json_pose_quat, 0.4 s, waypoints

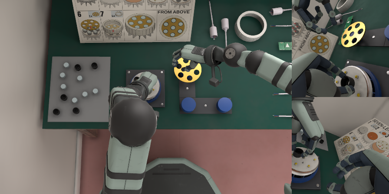R 534 19 131, -16 33 -93, 56 81 19, 17, tips 12 25 104, 20 55 105, 5 55 105, -9 34 55. L 470 121 84, -1 1 -100, -87 49 1, 9, tips 13 -24 105, 13 -55 106, 6 -37 58, -8 -35 51. Base. Camera 202 140 1106, 23 -1 -97, -1 -100 1
{"right": {"position": [0.534, 0.019, 0.131], "rotation": [0.124, -0.277, -0.943, -0.138], "gripper": 0.017, "thumb": [0.012, 0.025, 0.104], "index": [0.020, 0.055, 0.105], "middle": [0.005, 0.055, 0.105], "ring": [-0.009, 0.034, 0.055]}, "left": {"position": [0.470, 0.121, 0.084], "rotation": [0.001, 0.504, -0.864, -0.005], "gripper": 0.009, "thumb": [0.013, -0.024, 0.105], "index": [0.013, -0.055, 0.106], "middle": [0.006, -0.037, 0.058], "ring": [-0.008, -0.035, 0.051]}, "base": [0.000, 0.000, 0.000]}

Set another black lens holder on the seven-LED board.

{"right": {"rotation": [0.124, -0.277, -0.943, -0.137], "gripper": 0.018, "thumb": [0.012, 0.024, 0.104], "middle": [0.005, 0.054, 0.105]}, "left": {"position": [0.474, 0.102, 0.076], "rotation": [0.000, 0.504, -0.864, 0.000], "gripper": 0.000, "thumb": [0.013, -0.029, 0.104], "index": [0.013, -0.050, 0.105]}}
